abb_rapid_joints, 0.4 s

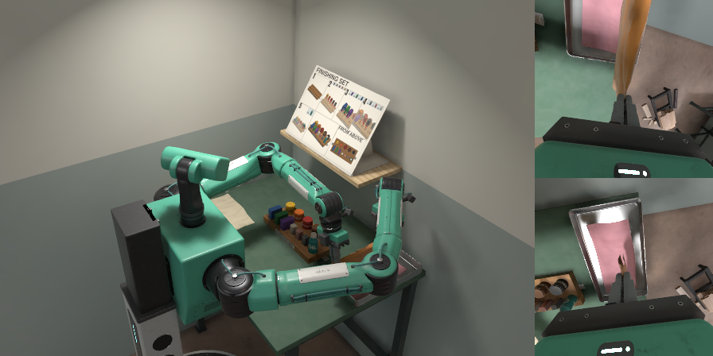R joints 96 29 -86 75 -88 100 -137, 697 -184 186, -1 -4 -100, 5 -100 4, 3. L joints 101 1 -88 93 99 -76 95, 473 -191 186, 1 -26 -96, 3 -96 26, 3. Torso joints 542. Base. Camera -355 -1157 1321, 42 73 -54, 86 -51 -1
T_ROB_R: MoveAbsJ [96.5,28.9,-86.1,74.9,-87.8,100.2,-136.6], vmax, fine, tool0;
T_ROB_R: g_MoveTo 2.7;
T_ROB_L: MoveAbsJ [101.1,0.8,-88.5,93.2,99.4,-75.8,94.8], vmax, fine, tool0;
T_ROB_L: g_MoveTo 2.7;
Set_torso [541.8];
Set_base [0.0,0.0,0.0];

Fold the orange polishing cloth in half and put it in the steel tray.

T_ROB_R: MoveAbsJ [96.6,25.6,-87.2,63.7,-90.1,99.6,-144.5], vmax, fine, tool0;
T_ROB_R: g_MoveTo 5.4;
T_ROB_L: MoveAbsJ [99.4,-0.9,-88.5,84.9,99.1,-73.3,88.0], vmax, fine, tool0;
T_ROB_L: g_MoveTo 5.6;
Set_torso [543.0];
Set_base [-0.2,-0.1,0.0];
